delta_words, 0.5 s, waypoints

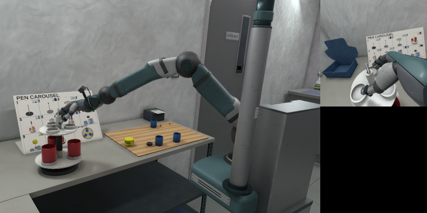R -408 339 1051, -68 62 -40, -49 2 87, 72, tips 15 3 125, 21 91 125, 4 90 125. Camera 564, 2 24 97, 100 -7 0

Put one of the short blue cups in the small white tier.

R right 30 up 10 away 22 cw 2 open 1t500500500i500500500m500500500
